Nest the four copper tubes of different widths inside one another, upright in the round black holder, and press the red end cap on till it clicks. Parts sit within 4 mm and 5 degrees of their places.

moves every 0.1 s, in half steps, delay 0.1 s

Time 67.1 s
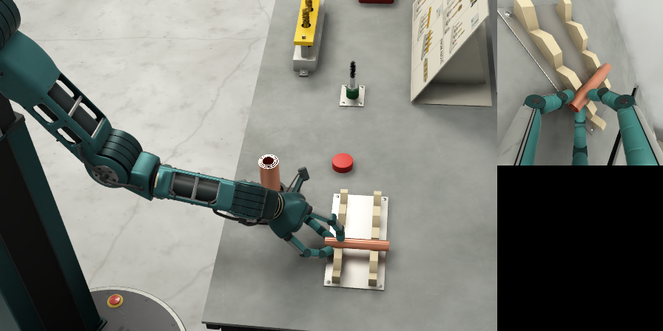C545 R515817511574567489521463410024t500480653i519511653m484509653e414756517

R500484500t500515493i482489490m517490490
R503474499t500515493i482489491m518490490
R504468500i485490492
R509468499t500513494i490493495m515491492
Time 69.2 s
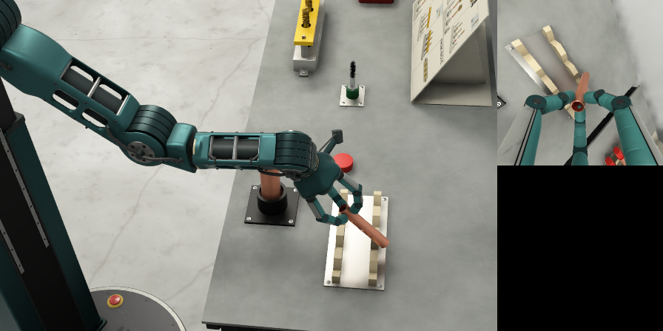C545 R521790511549587492525477406016t500482652i513508651m486508651e432741515

R458444528518528514500t499518491i488491492m517484487
R458440528518528514500i488491492m517484487
R460436527517528511500i488491492m517483487
R460438527517530511500t499517491i489491493m517483487
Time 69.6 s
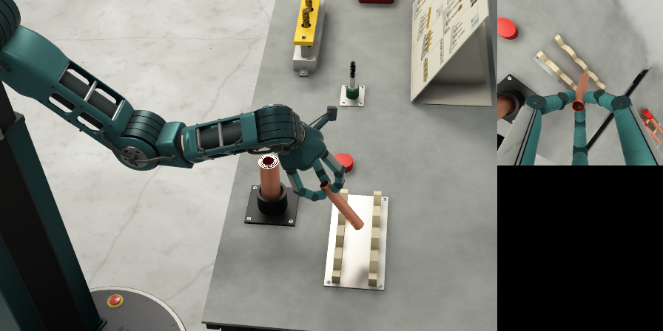C545 R511778517539592495507491401016t500482652i513508651m486508651e428745516

R460440529519530512500t499518491i489491493m517483487
R460446529519528510500t499518491i489492493m517483487
R458450528518528510500t499518491i489492493m517483487
R455456529518530508500i489492493m517483487
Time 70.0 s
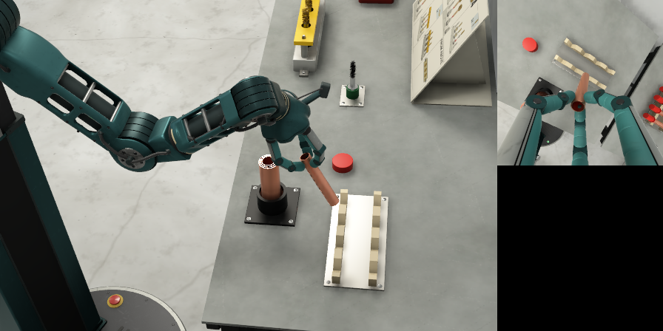C545 R502765523531595500485505401016t500482652i513508651m486508651e427747517

R454462533520530509500t499518490i490492493m517483487
R451470534520528509500t499518490i490492493m517483487
R451474534518528508500t499518490i490492494m517482487
R448482535520530509500t499517491i490492494m517482487
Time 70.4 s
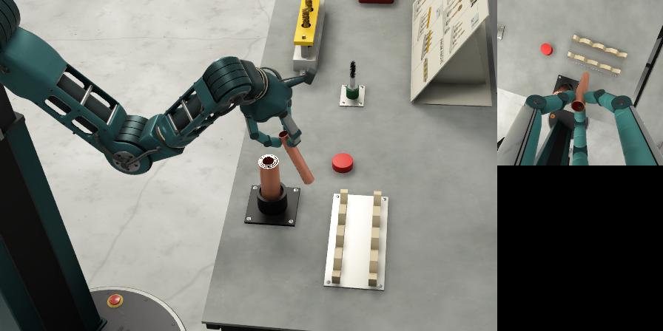C545 R492758530527596507463517408016t500483651i514508651m486508651e422751519

R451486534520528509500t499517491i490492494m517482487
R458490528517526505500t499517491i490492494m517482487
R464496524516522504500t499517491i490492494m517482487
R467500521511516505500t499517491i490492494m517482487
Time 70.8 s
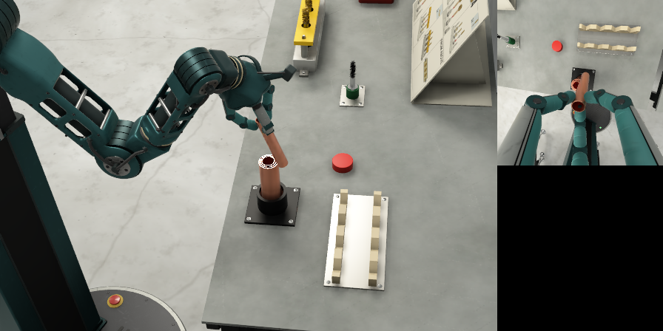C545 R482755537524596515445526421016t500483651i514508651m486508651e416756522

R473502517507510503500t499518491i490492494m517482487
R481504514t499518491i490492495m517482487
R488504508502502501500t499517491i490492495m517482487
R494502504t499517491i490492495m517482487
